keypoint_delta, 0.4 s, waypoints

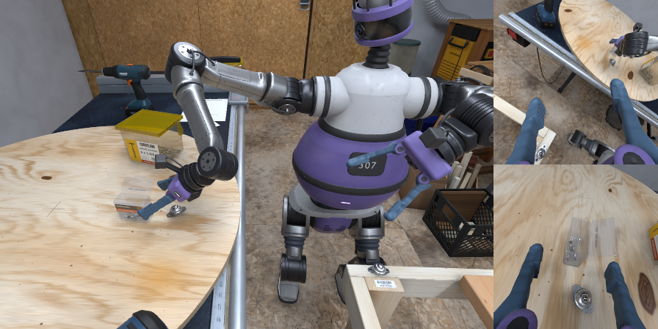R -234 465 537, -81 57 12, 16 1 99, 95. L 231 332 409, -78 61 -10, -52 -56 65, 100. Camera 557, 0 56 83, 100 1 0

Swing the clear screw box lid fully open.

R531439496500500495501500504 L500500500
